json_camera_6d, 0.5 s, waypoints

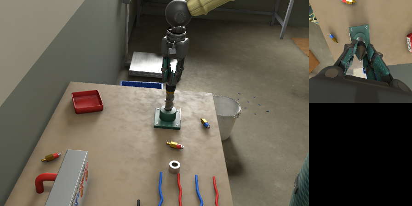R 61 -92 1169, -7 83 55, -89 -30 35, 26. Camera 751, 7 -83 -55
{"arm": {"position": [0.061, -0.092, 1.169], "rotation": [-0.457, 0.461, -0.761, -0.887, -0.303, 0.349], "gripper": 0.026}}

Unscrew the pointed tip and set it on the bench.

{"arm": {"position": [0.062, -0.092, 1.169], "rotation": [-0.085, 0.541, -0.836, -0.994, -0.104, 0.034], "gripper": 0.000}}
